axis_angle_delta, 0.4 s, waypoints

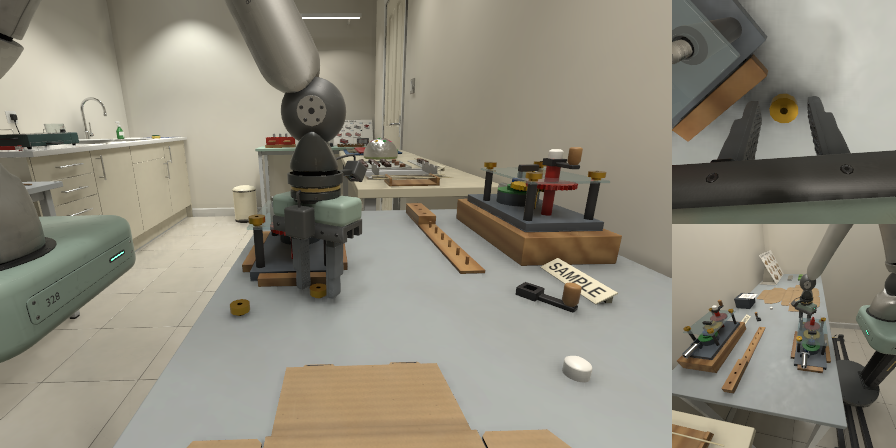R 450 28 820, 0 0 -100, 80 -60 0, 40. Base. Camera 451 -409 1029, 5 96 -28, 100 -6 -1

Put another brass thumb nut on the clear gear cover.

position: 0.0 0.0 -0.5
base: 0.0 0.0 0.0
